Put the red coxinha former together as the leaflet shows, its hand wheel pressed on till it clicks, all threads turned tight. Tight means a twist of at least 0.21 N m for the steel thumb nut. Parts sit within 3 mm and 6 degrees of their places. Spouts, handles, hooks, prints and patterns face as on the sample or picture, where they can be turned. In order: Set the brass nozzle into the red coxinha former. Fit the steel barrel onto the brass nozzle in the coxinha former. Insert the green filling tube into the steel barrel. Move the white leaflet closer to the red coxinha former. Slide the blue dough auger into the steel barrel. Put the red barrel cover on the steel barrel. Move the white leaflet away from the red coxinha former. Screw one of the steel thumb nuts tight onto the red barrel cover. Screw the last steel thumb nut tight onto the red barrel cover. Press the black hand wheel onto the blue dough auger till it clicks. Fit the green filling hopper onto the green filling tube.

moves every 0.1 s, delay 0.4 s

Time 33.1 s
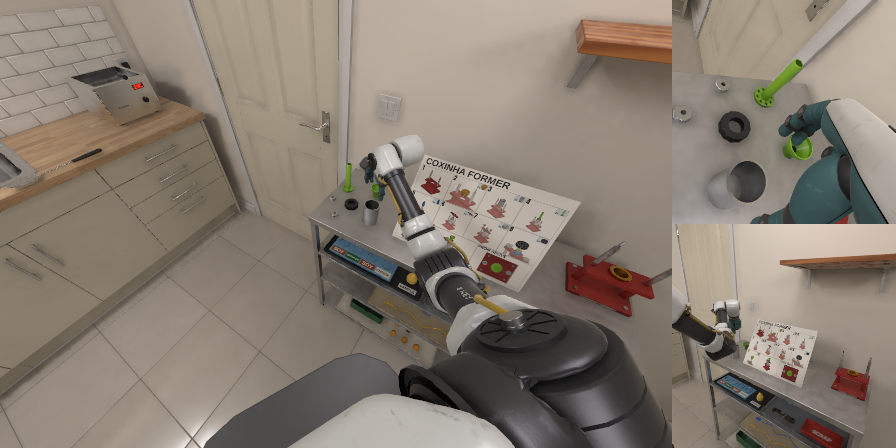C548 R537633414500600500471500596081t515499625i524595625m506595625r490540566l479540559e556607316 E473548

hold
hold
hold
R499504498t500504500i499495500m500495500
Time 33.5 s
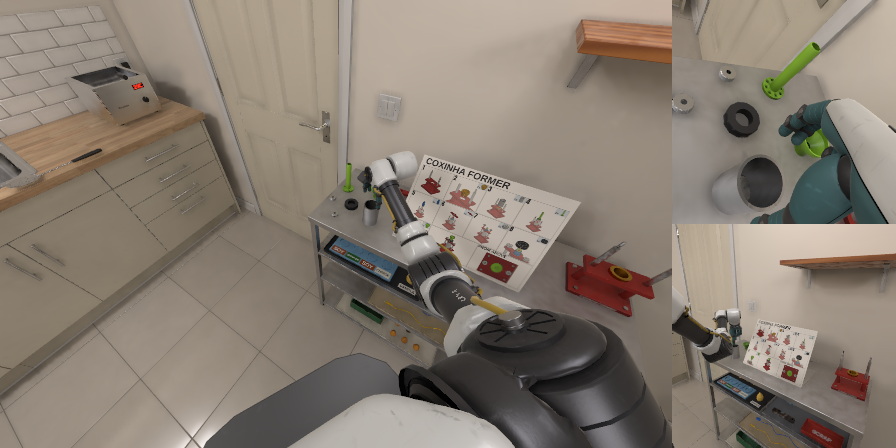C548 R536643415500600500471500596081t515499625i524595625m506595625r490540566l479540559e554609314 E473548

R499510498
R500516498t500504500i500495500m500495500
R500516498500500500500t500504500i500495500m500495500
R500515498t500504500i500495500m500495500
R500512498t500504500i500495500m500495500
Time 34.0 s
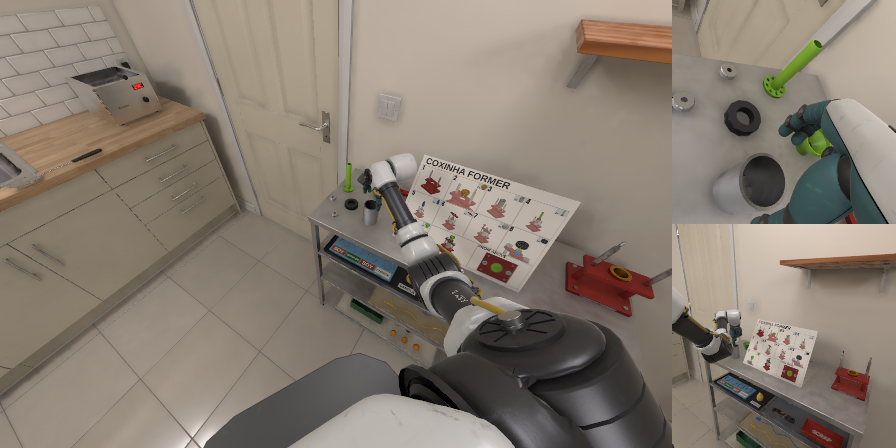C548 R536645415500600500471500596077t515501625i524592625m506592625r490540566l479540559e554610314 E473548

R500507498t500504500i500495500m500495500
Rt500504500i500495500m500495500
Rt500504500i500495500m501495500
Rt500504500i500495500m501495500
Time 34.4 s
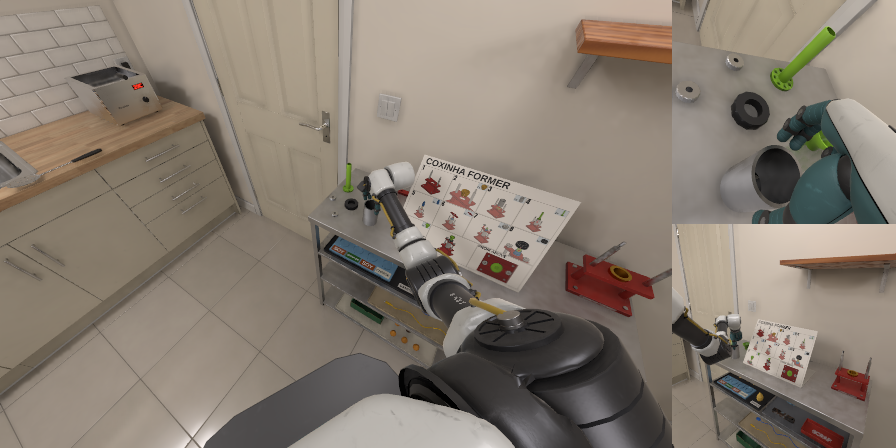C548 R537651415500600500471500596066t515506625i524586625m506586625r490540566l479540559e553611313 E473548

Rt500504500i500495500m500495500
Rt500501500i500499500m500499500
Rt501514499i499494500m500494499r500500499l500500499
Rt502527496i499488498m500488497r500500497l500500497
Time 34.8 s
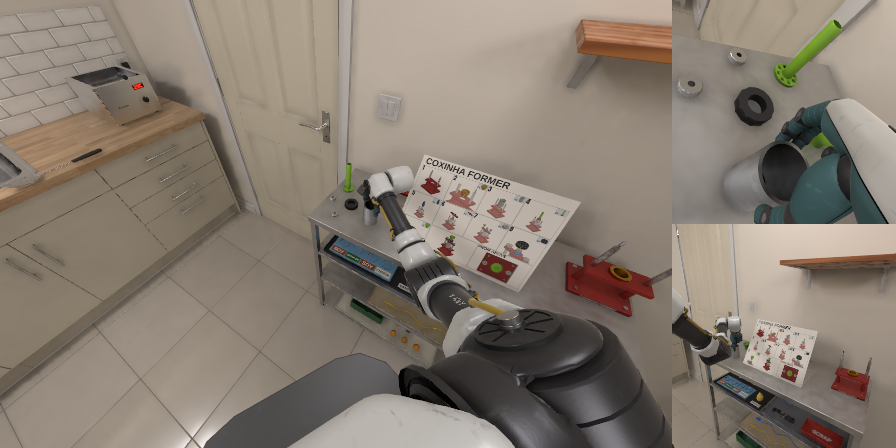C548 R537653415500600500471500596056t515510625i524580625m506580625r490540566l479540559e553611313 E473548

Rt502536492i499483497m499484495
Rt502534492m499484495r500500497
Rt502536491i498481496m499481495r500500497l501501498
Rl501501498
Rr500500497l501501498
R500492498
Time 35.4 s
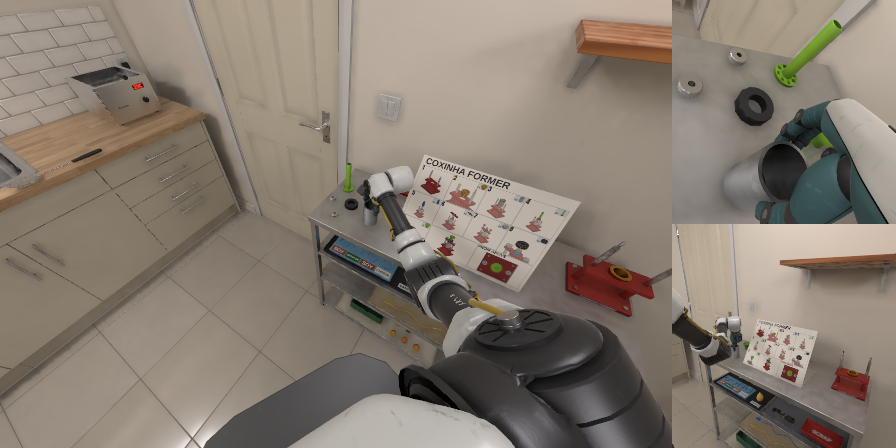C548 R537653415500600500471500596051t515513625i524578626m506578625r490540563l478540556e553611313 E473548

R500483498r500501497l500500498
R500470498500501500500
R500458495
R501450490500502500500r500501498l500501498
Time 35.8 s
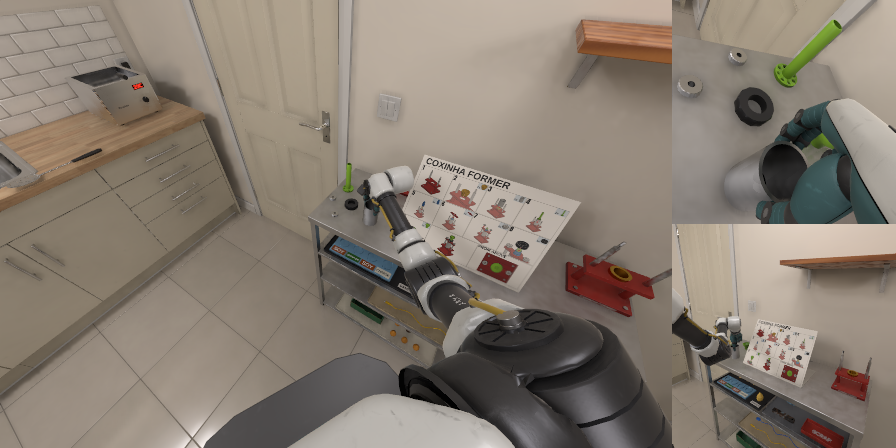C548 R537653415500600500471500596050t515513625i524578625m506578625r490540560l479541554e553611313 E473548

R502450485500502500500
R503452479500503500500
R504453473r499501499
R505452468500502500500
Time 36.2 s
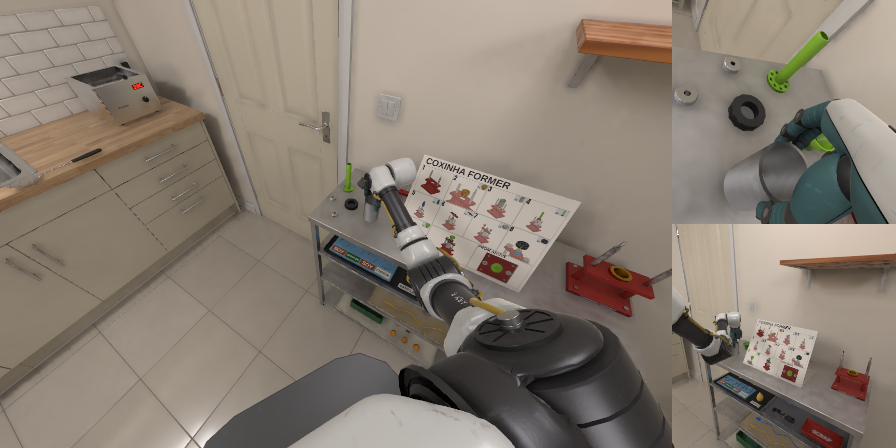C548 R537642414500600500472500596050t515513625i524578625m506578626r490541558l479541552e556610313 E473548

R506451465500502500500
R505454466500503500500
R505459470
R504465475499502500500
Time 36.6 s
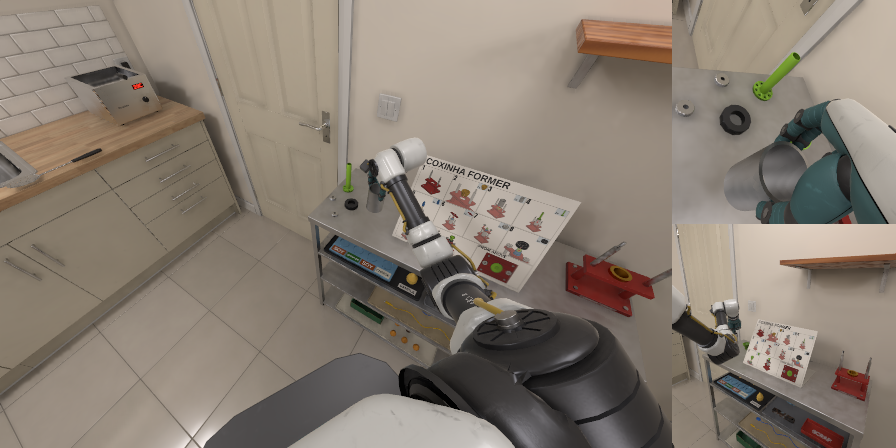C548 R538624406500600500475500597050t515513625i524578625m506578626r490542556l478542551e565608311 E473548

R503472481
R501482487
hold
hold
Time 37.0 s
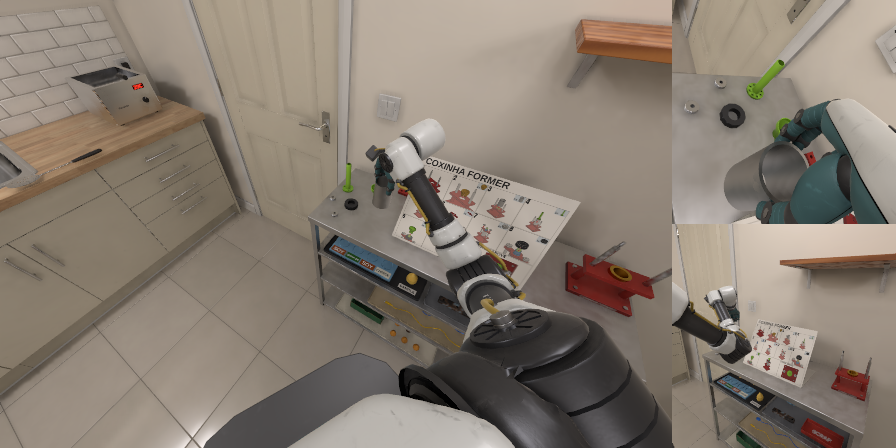C548 R540608394500600501478499598050t515513625i524578625m506578626r490542556l478542551e577603310 E473548

hold
hold
R499496499
R499496499
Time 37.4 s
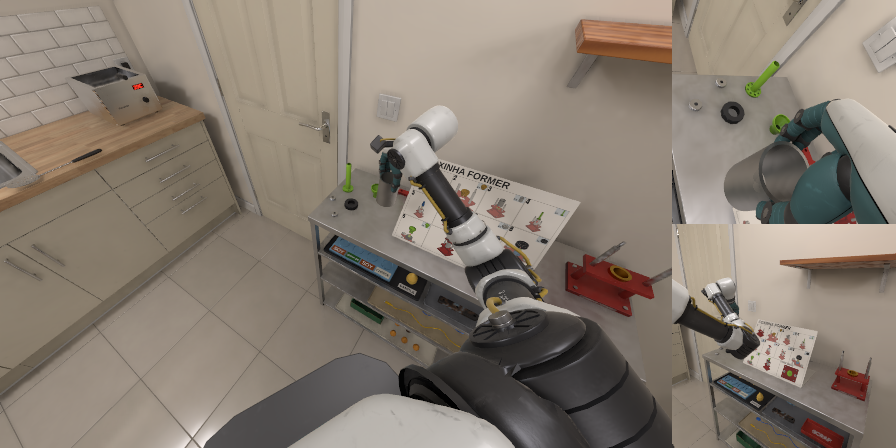C548 R541603390500600500479500598050t515513625i524578625m506578626r490542556l478542551e581601310 E473548

R499496500
hold
hold
hold
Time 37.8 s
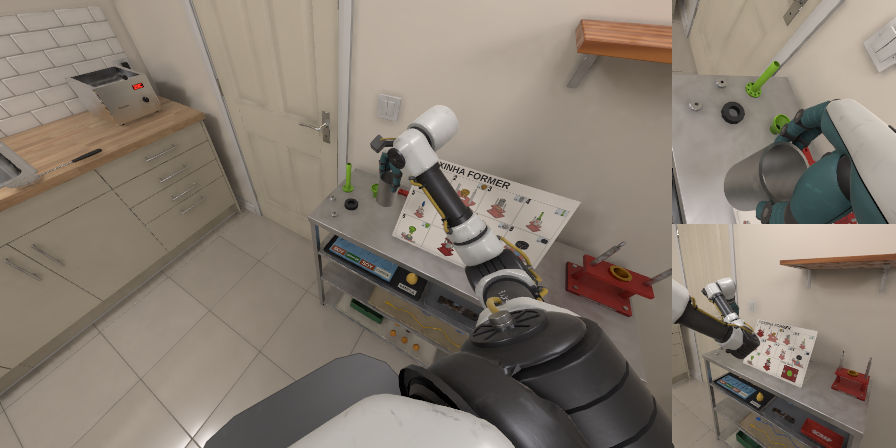C548 R541603390500600500479500598050t515513625i524578625m506578626r490542556l478542551e581600310 E473548

B500499497
B499495489
B497490476
B495485463
B493481452
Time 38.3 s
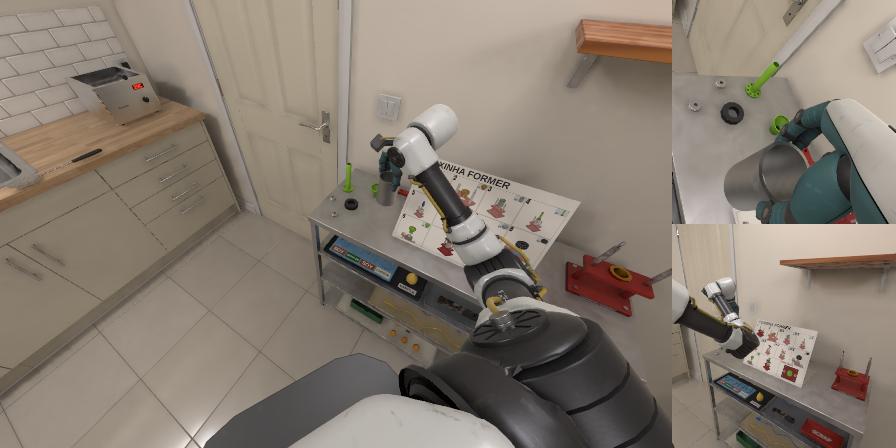C548 R541603390500600500479500598050t515513625i524578625m506578626r490542556l478542551e580601310 E473548

B492476441
B491473433
B490471426
B488469422
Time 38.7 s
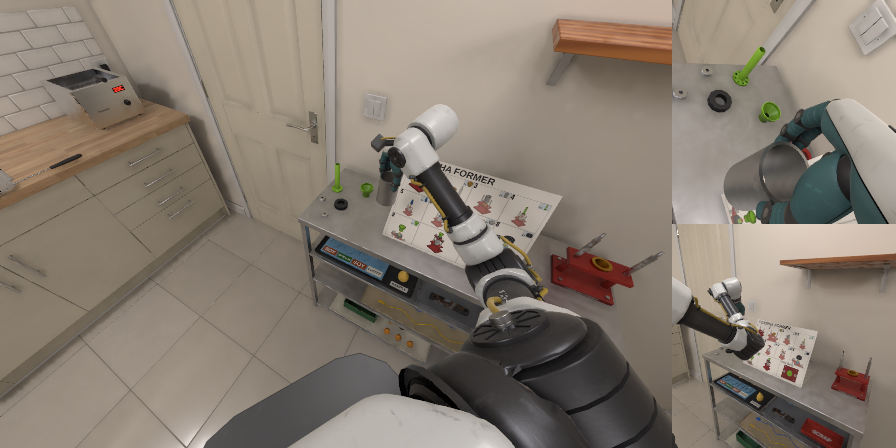C548 R542603390500600499479501598050t515513625i524578625m506578626r490542556l478542551e585600308 E473548

B488468419
B488469420
B489469420
B489471425
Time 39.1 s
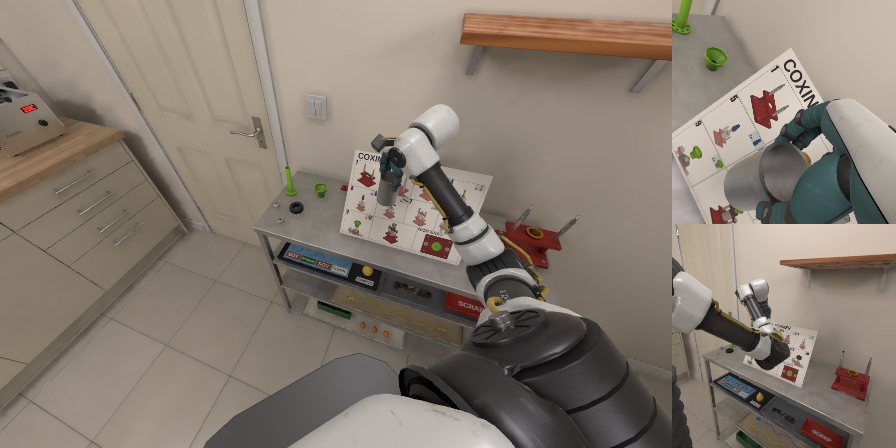C548 R541603390500600499479501598050t515513625i524578625m506578626r490542556l478542551e585600307 E473548

B491474433
B492477442
B494480451
B495485462
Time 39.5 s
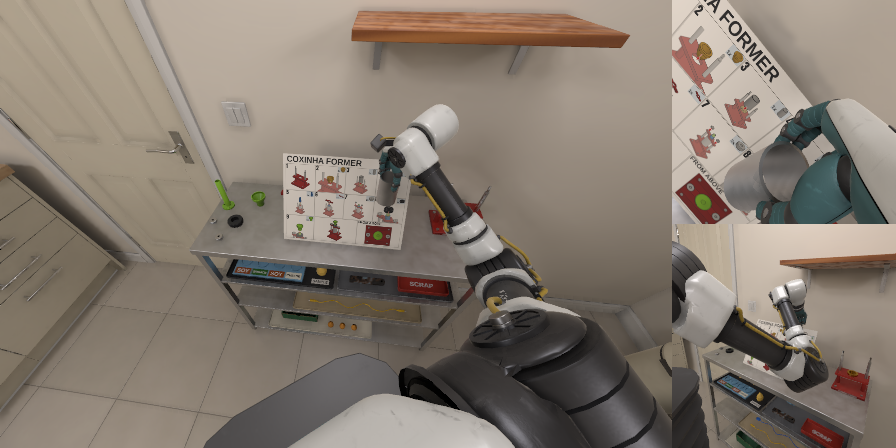C548 R541603390500600500479500598050t515513625i524578625m506578626r490542556l478542551e583600308 E473548

B497490475
B498495488
hold
hold
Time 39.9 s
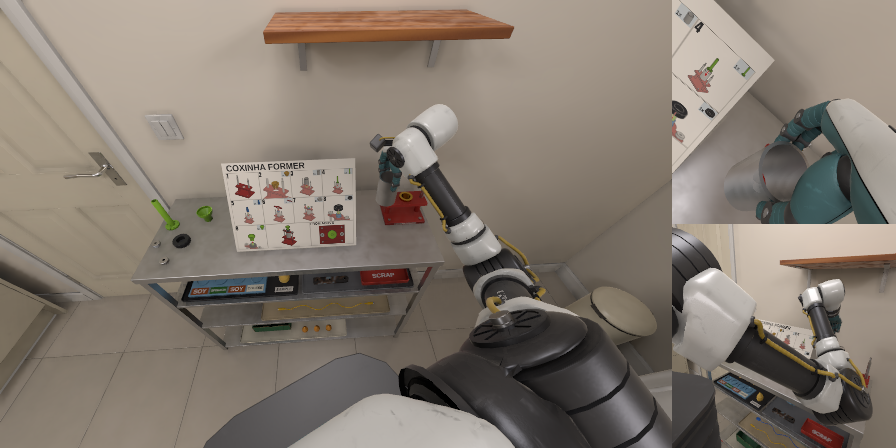C548 R540603390500600500479500598050t515513625i524578625m506578626r490542556l478542551e580601309 E473548

hold
hold
hold
hold
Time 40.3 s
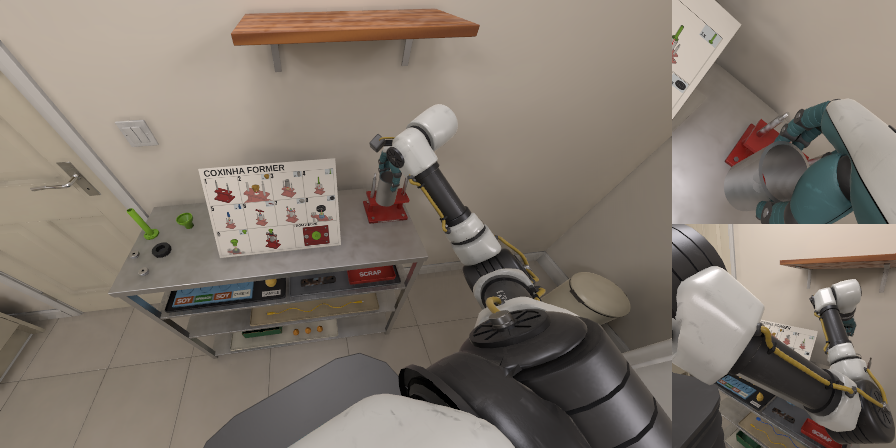C548 R540603390500600500479500598050t515513625i524578625m506578626r490542556l478542551e579601310 E473548

hold
hold
hold
R502500509
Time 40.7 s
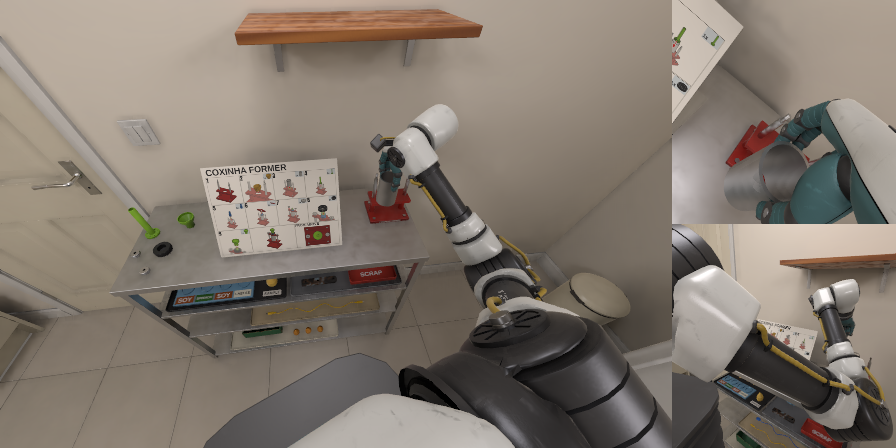C548 R541603390500600500479500598050t515513625i524578625m506578626r490542556l478542551e580600310 E473548

R507504520500501500500
R512508535500503500500
R514511544500503500500
R515512550501503500500
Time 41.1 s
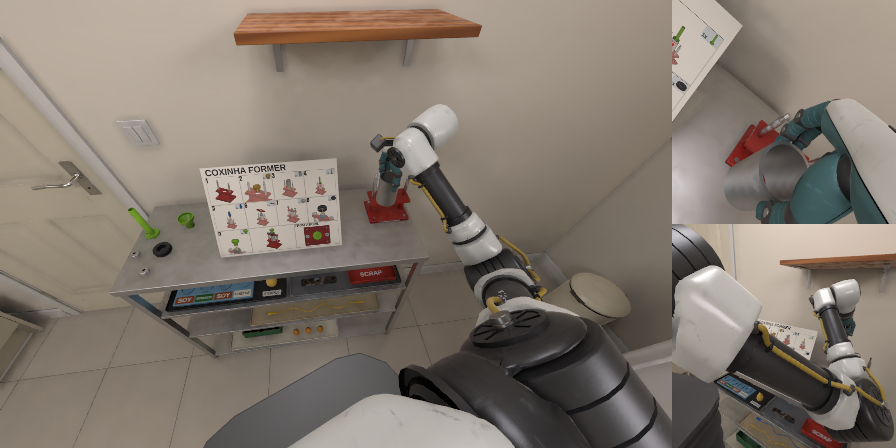C548 R541603390500600500479500598050t515513625i524578625m506578626r490542556l478542551e579601311 E473548

R516513550501503499500
R515512546501503499500
R513511539501503499500
R510514529501503500500
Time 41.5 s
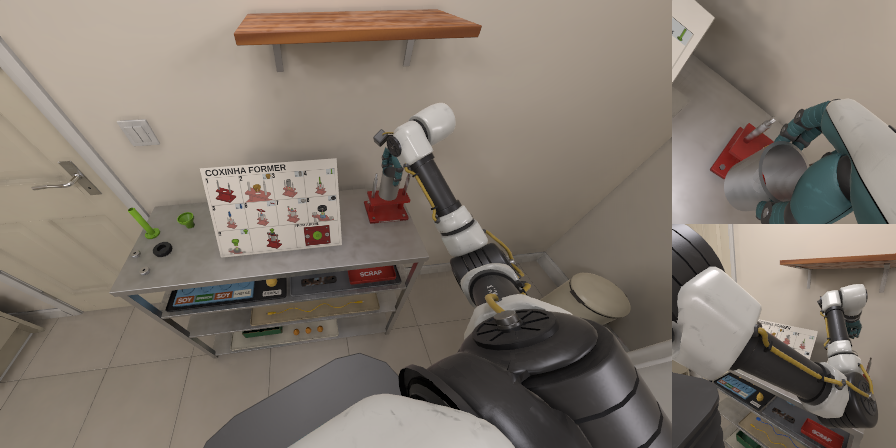C548 R546607404500600499482501598050t515513625i524578625m506578626r490542556l478542551e570600317 E473548

R507518521
R504523512t501536490m501482494r500501500
R502523506501501499500
R500521501
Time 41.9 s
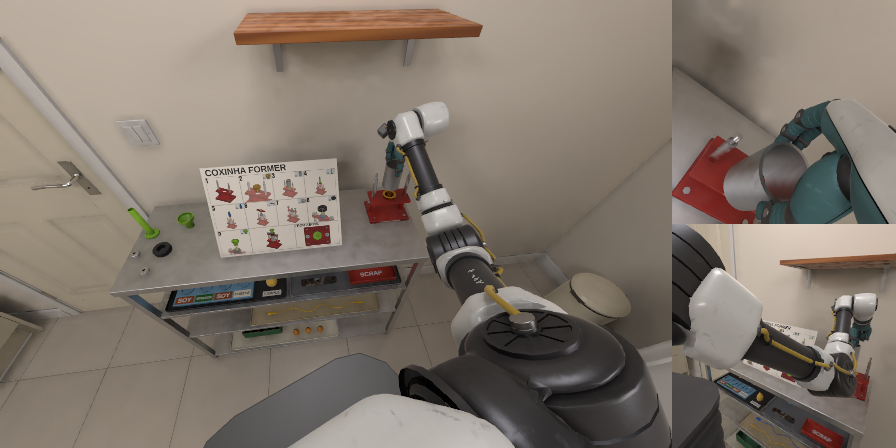C548 R552613422500600499486501599050t515513625i524578625m506578626r490542556l478542551e559595325 E473548

R500516499
R499508498501500500500
Rt504536491
hold
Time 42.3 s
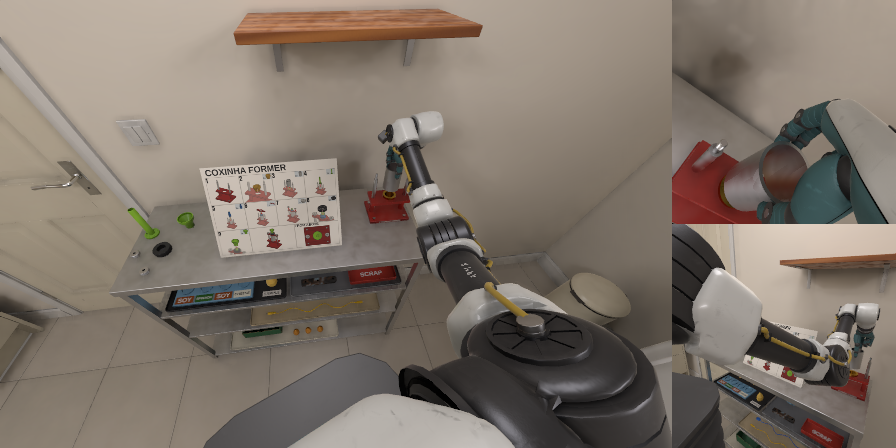C548 R554623427500600499488501599050t513513624i524578625m507578625r490543556l478542551e556595326 E473548

hold
Rt505536491m499481494
hold
hold
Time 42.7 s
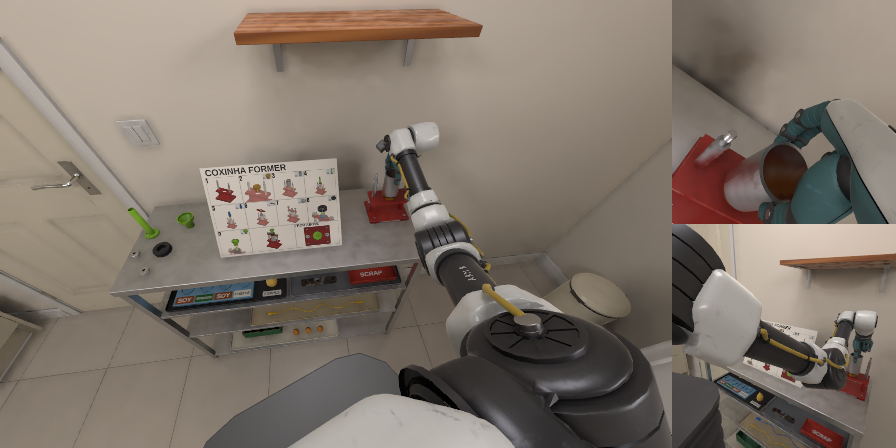C548 R554627427500600499488501599050t513513624i524577625m507578625r490543556l478542551e556596325 E473548

R500497497
hold
hold
Rt505536490
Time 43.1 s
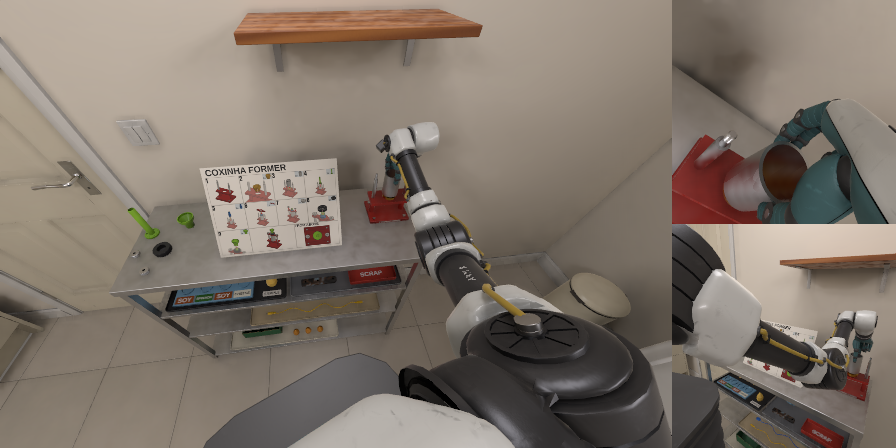C548 R554627427500600499488501599050t514513624i524577625m507578625r490543556l478542551e556596325 E473548

hold
hold
R499498499
R499499499
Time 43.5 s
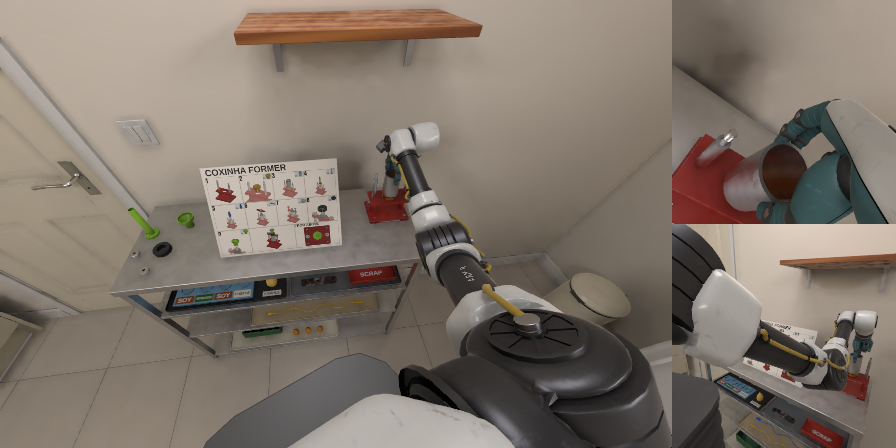C548 R554627427500600500488501599050t515513624i524577625m507578625r490543556l478542551e557596325 E473548

R499501499
R500502498
R500503498
R500503498
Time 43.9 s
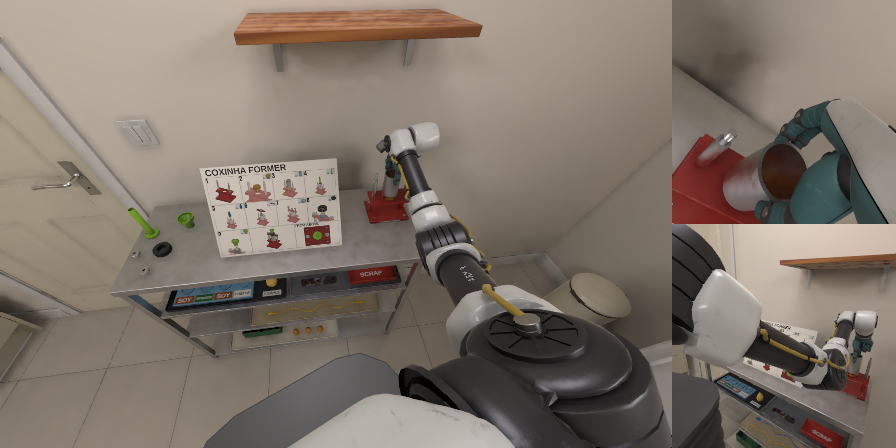C548 R554627427500600499488501599050t516513624i524578625m507578625r490543556l478542551e556596325 E473548

R499503498
R499504498
R499503498
R499501498
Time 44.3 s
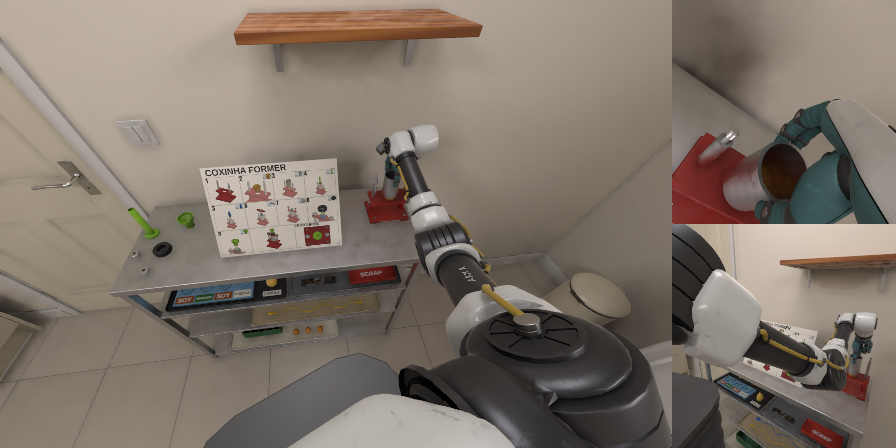C548 R554629427500600499488501599050t516513624i524578625m507578625r490543556l478542551e556597325 E473548

hold
hold
hold
Rt501519498i499491499m499491498
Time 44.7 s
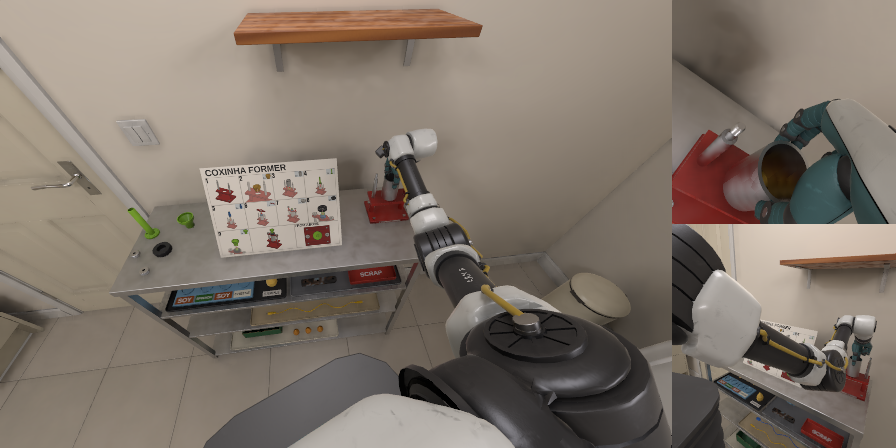C548 R554632427500600500488500599050t516513624i524578625m507578625r490543556l478542551e556597324 E473548

Rt500501500i500500501m500500501
Rt500498500i500502500m500502500
Rt500497500i500504500m501504500
Rt500491499i500510499m500510499r500499502l500499501
R499496498t499489499i500513499m500513499r500500504l501497503
R500487498t499493500i500508500m499508500r500499504l500499504
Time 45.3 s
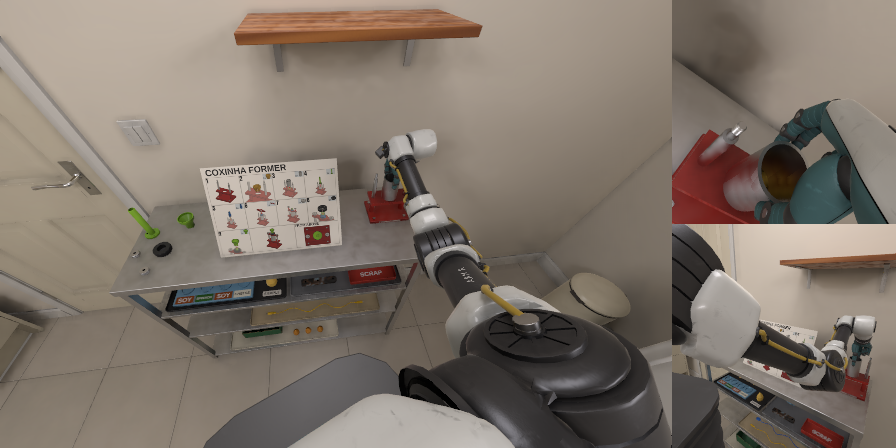C548 R554632427500600500488500599053t516511624i524579626m507579626r490543556l478542551e556597325 E473548

R500476498t499499500r500498507l500499503
R499463497l500501504
R496457495500498500500t500502500r500499504l501499504
R493453491r500500502l501499504
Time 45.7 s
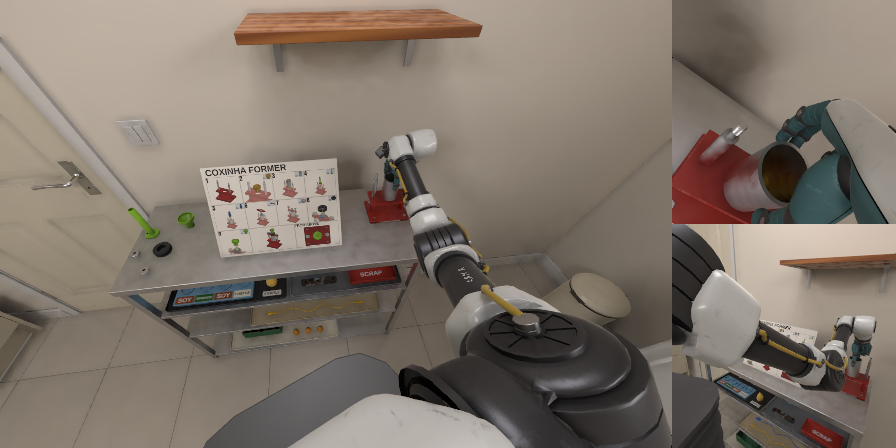C548 R554632427500600499488501599074t516501624i524590625m507590625r490542559l478540553e556597325 E473548

R490456487500497500500
R486458481500497500500r500500501
R482460478500497500500
R480462475500497501500
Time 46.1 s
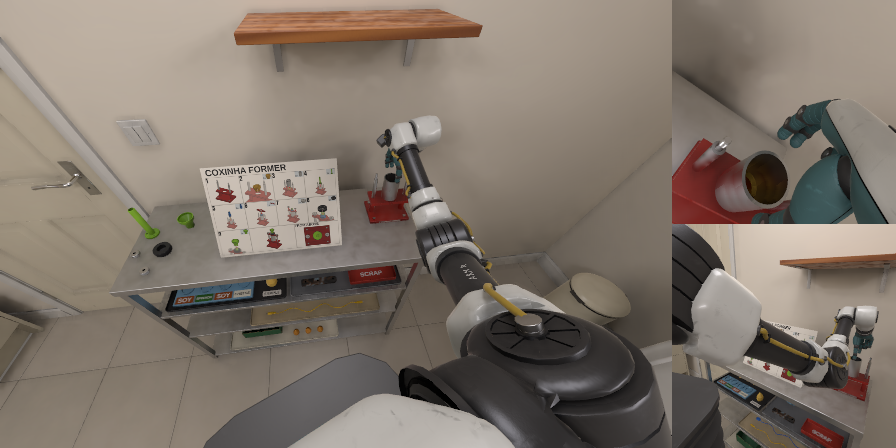C548 R553618426500600500486500599074t515502624i524591626m506591625r490540565l478539558e557594326 E473548

R479466475500497501500
R483472478
R487479484499498500500
R493488491
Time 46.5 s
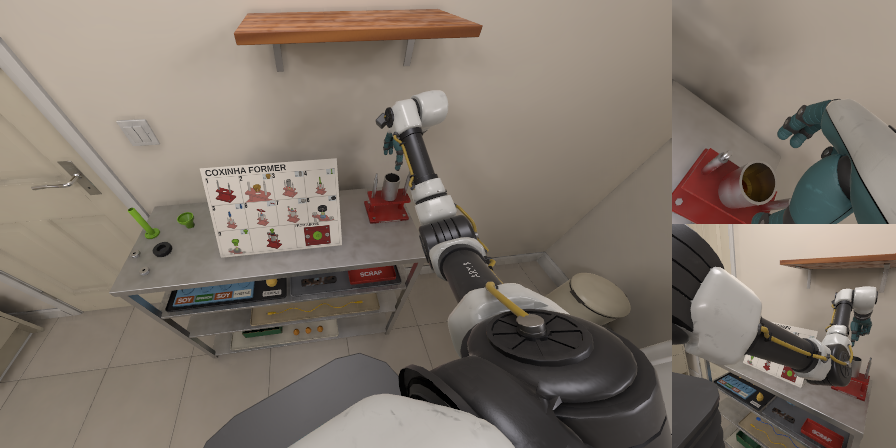C548 R547603420501600500483500599074t515502624i524591626m506591625r490540566l479539559e558593326 E473548

hold
R499498498500500500500
hold
hold
